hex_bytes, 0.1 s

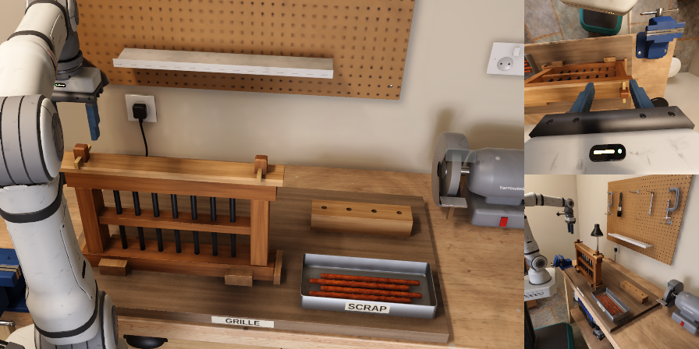R -333 583 947, 0 100 1, -100 0 9, 60. Camera 1001, 1 58 81, 100 -1 0

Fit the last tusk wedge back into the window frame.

87E7AA78A80080080021B
